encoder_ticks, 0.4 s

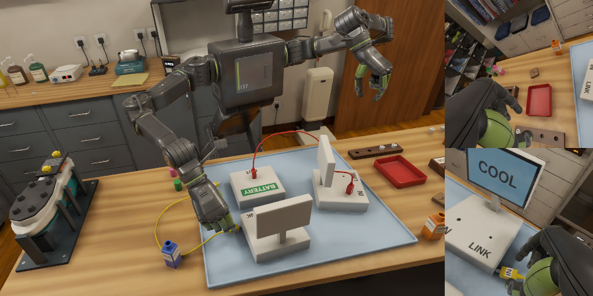R joints 81 55 -83 74 -88 48 -159, 613 -306 49, 0 33 -95, 100 2 0, 17, tips 15 25 124, 15 70 125, 6 44 74, -10 40 66, -21 39 59. L joints 111 42 -83 106 74 -103 80, 487 203 239, 0 0 -100, -93 -38 0, 17, tips 15 -25 124, 15 -69 125, 6 -43 74, -10 -40 66, -22 -39 59. Torso joints 347. Base. Camera 1064 -431 612, -79 22 -57, 33 94 -9
2973,2678,1103,2884,1046,2593,237,17,15,25,124,15,70,125,6,44,74,-10,40,66,-21,39,59,3311,2525,1103,3249,2886,882,2958,17,15,-25,124,15,-69,125,6,-43,74,-10,-40,66,-22,-39,59,347,0,0,2048

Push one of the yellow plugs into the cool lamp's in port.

2969,2678,1102,2885,1043,2588,239,17,15,25,124,15,71,126,6,44,74,-10,40,66,-21,39,59,3311,2524,1102,3249,2886,881,2959,17,16,-24,124,15,-69,125,6,-43,74,-10,-40,65,-21,-39,59,347,0,0,2048
